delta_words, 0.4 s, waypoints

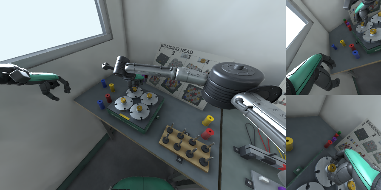R -53 377 433, 0 100 0, 40 0 92, 30, tips 15 24 124, 24 68 125, 6 70 125, -10 43 56, -22 42 51. L -381 313 318, 0 100 0, -28 0 -96, 38, tips 15 -20 124, 24 -73 125, 6 -73 126, -10 -40 66, -21 -39 60. Base. Head 1 36. Camera 469, 0 71 71, 100 0 0

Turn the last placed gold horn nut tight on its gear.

R right 1 down 1 near 1 ccw 48 open 3t500498501i500502500m500502500r500497509l501497507 L up 1 tipaway 0 open 1t500499501m500501499r500500500l501500499 B500500500 E501500
